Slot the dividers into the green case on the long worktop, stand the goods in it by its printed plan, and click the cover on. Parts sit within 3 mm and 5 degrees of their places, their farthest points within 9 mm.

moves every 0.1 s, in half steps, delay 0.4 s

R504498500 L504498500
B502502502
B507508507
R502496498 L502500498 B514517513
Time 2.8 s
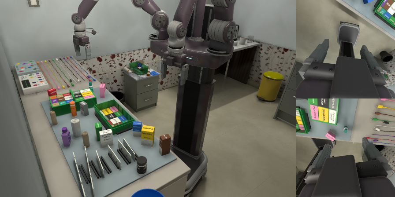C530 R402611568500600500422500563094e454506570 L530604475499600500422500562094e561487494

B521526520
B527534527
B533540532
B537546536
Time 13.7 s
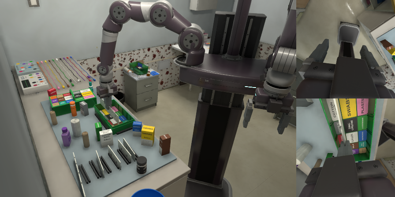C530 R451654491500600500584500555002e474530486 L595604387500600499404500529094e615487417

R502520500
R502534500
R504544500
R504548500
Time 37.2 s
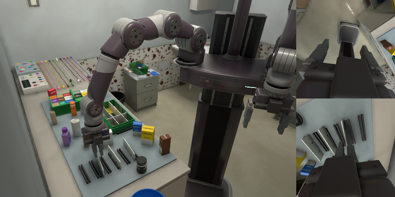C530 R453655407500600501409500458013e485539430 L595604387500600499404500529094e616487417

R504540502
R502550502
R502544502
R502530502
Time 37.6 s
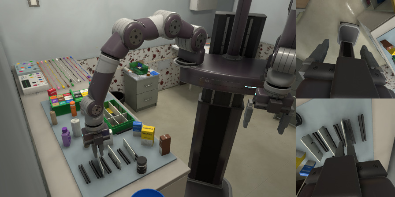C530 R453656407499600500409500458013e485540429 L595604387500600499404500529094e615487417

R504514502
R502502500
R502498500
hold
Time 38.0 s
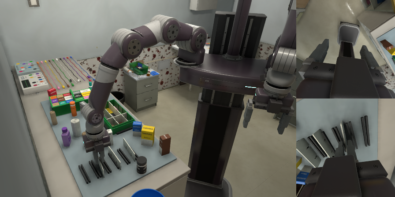C530 R453665408501600500409501458013e484549429 L594604387500600499404500529094e616487417

R502498502500500500495
hold
R502498502500500500497
hold
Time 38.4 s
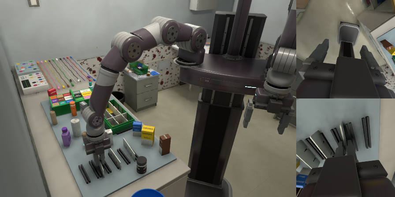C530 R453667408500600500409500458013e484551429 L595604387500600499404500529094e616487417

hold
hold
R502496500
R502494500
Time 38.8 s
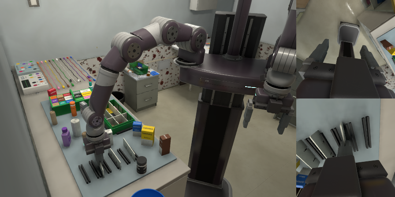C530 R453668408501600500409500458002e484551429 L595604387500600499404500529094e615487417

R502488500
R504472502
R504454502500502502500
R503424510500504500500
R506402523500508500500
R513404551500522500500
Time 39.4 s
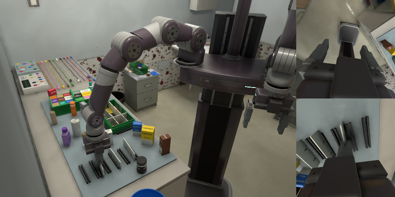C530 R453667408501600500409500458002e484550429 L594604387500600499404500529094e615487417

R517424579502538498500
R521454602502556498500
R522478612500566498500
R524494614500572498500
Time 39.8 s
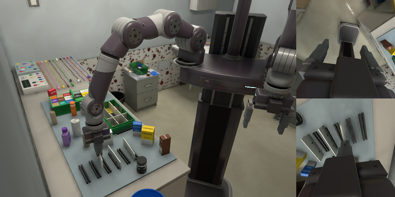C530 R453653409500600499408499460002e485536431 L594604387500600499404500529094e615487417

R522498610502574498500
R523498606502572500500
R523498608502572500500
R524498612500574500500
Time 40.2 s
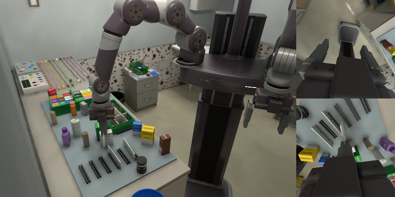C530 R457642428500600499400499495002e485522443 L595604387500600499404500529094e615487417

R524502616500572500500
R524516614502564500500
R521530602502552500500
R515540567502532500500
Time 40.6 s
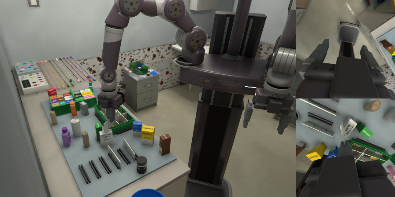C530 R462642450500600499411500545002e483518456 L595604387500600499404500529094e615487417

R510538535500516500500
R507524513
R504508504
hold
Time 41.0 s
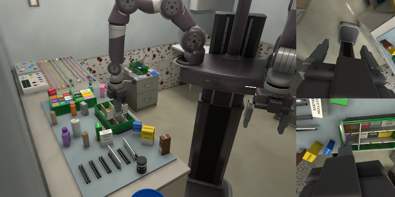C530 R466645472499600499440500580002e481519472 L595604387500600499404500529094e615487417

hold
R502506500
R502514500502498500500
R502518500
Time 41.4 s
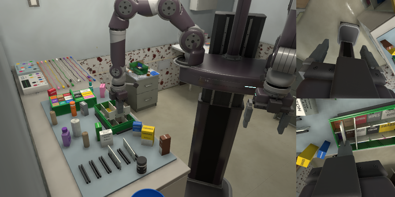C530 R467651477499600499445500584002e480524476 L594604387500600499404500529094e615487417

R500518500
R502516500500500502500
R502514500
hold
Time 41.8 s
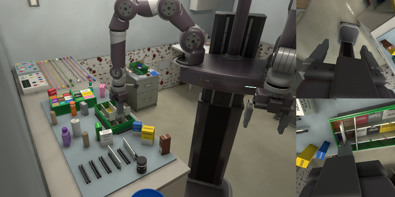C530 R468652477499600500445500583002e479525476 L595604387500600499404500529094e615487417

R502504502
hold
hold
R502516502
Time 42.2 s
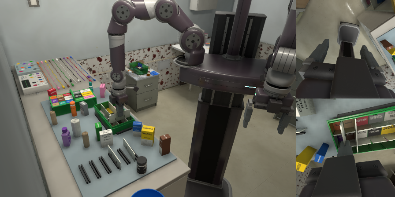C530 R467656477499600500445499583002e478528476 L595604387500600499404500529094e615487417

R502530502
R502540500e500542500 Le500500498
R502542500500500500500e504544500 Le500500498
R502534500
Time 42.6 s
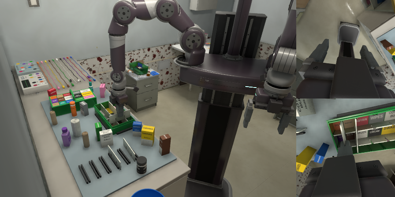C530 R467656477499600500445499583002e478529476 L595604387500600499404500529094e615487417

R502526500
R502520502
R502516502
R502514500
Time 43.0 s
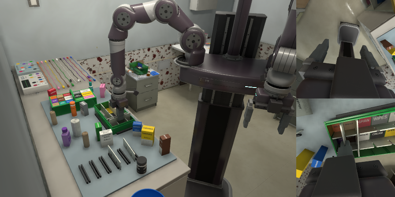C530 R467662477499600500445500583002e478535476 L595604387500600499404500529094e615487417

R502514500
R502512502
hold
hold
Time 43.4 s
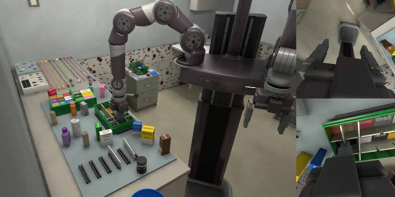C530 R467666477499600500445499583002e477539476 L595604387500600499404500529094e615487417

hold
R502506502500500500511
R502500502
R500492500
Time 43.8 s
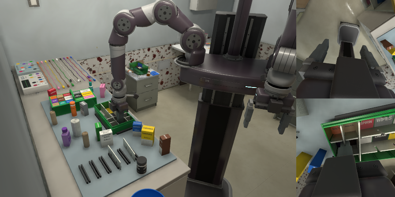C530 R467666477499600500445499583002e477539476 L595604387499600499404500529094e615487416

R502484500
R504474500
R502458498
R503434488500508500500
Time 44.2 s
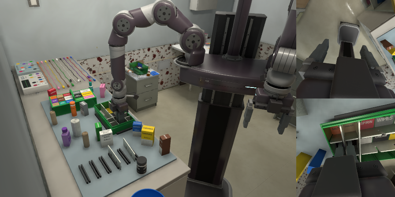C530 R467667477499600500445500583013e477540476 L594604387500600499404500529094e615487417

R502420474500518500500e506424478 Le500500502
R504430448500536500500e495432456 Le500500504
R503452424500554498500
R501480406500570498500
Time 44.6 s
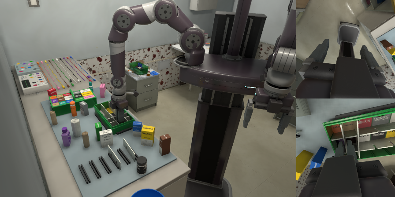C530 R467662477499600500445499583013e478535476 L595604387500600499404500529094e615487417

R499500400500578498500
R500510412500572498500
R499508428498560498500
R498506436498556500500
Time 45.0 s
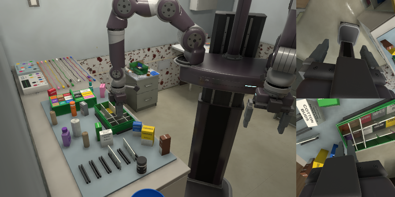C530 R467648467499600500466500594013e478521467 L595604387500600499404500529094e615487417

R497508428500562500500
R498512412502572500500
R497514398502578498500
R498514390502578500500
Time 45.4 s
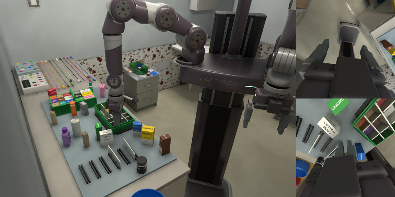C530 R467650449500600500515500599013e477522452 L594604387500600499404500529094e615487417

R499512406502562502500
R503510434498540500500
R502504466498520500500
R503500488498508500500
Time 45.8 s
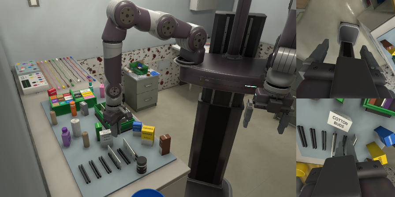C530 R467653432500600500560500580013e480526438 L595604387500600499404500529094e616487417

hold
hold
R502512500
R502526500
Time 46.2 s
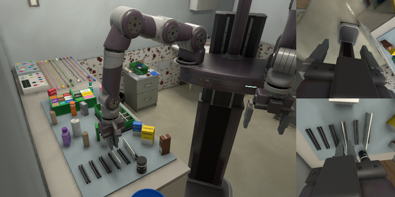C530 R466655417500600501583499556013e484530429 L595604387500600499404500529094e616487417

R502542500
R502550500500502500500
R504544502
R504530502
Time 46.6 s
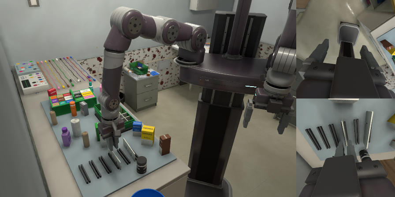C530 R466656417500600500583500556013e484531429 L595604387500600499404500529094e616487417

R502514502
R502504500
hold
hold
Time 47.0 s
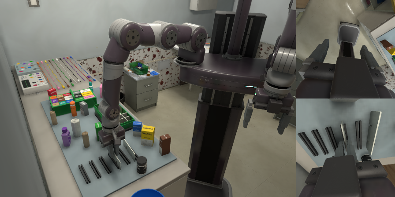C530 R467665417501600501583499555013e483540428 L594604387500600499404500529094e616487417

R502496502500500502496
hold
R502498500500500500497
R502498500
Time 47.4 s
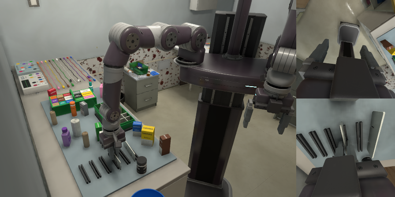C530 R467668417500600500583499555013e483543427 L595604387500600499404500529094e616487417

R502498500500500500497
hold
hold
R502498502498500500504
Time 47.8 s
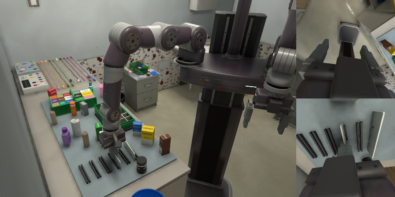C530 R467668417500600501584500555002e483542427 L595604387500600499404500529094e616487417

hold
R502494502
R502488502
R502472500
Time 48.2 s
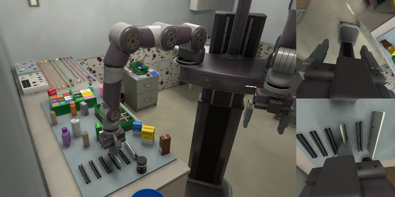C530 R467668417500600501584500555002e483542427 L595604387500600499404500529094e616487417

R504450502
R501416508500496500500
R499390520500492500500
R495398550502478500500
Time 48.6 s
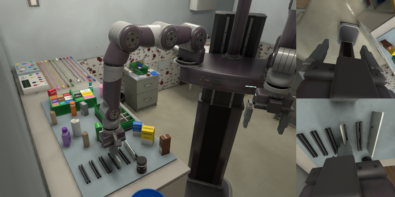C530 R466666417500600500584500555002e483541428 L594604387500600499404500529094e615487417

R490422582502460500500
R484458609502442498500
R481486623502430498500
R481504625502424500500
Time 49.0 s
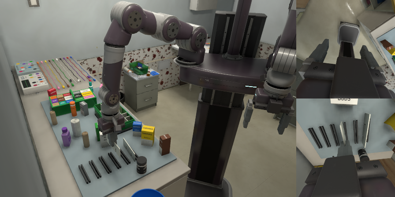C530 R466648419499600499581501559002e485527431 L595604387500600499404500529094e616487417

R484506621502424500500
R486506619502422500500
R486506619500422500500
R484506621500422502500
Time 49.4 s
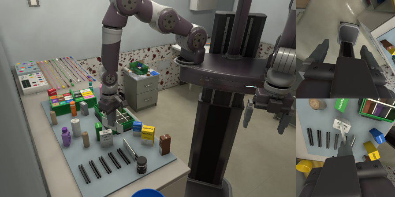C530 R463641441500600499549501587002e481516446 L595604387500600499404500529094e616487417

R481508627502424502500
R481516629502428500500
R483524623502436500500
R490532592502456500500
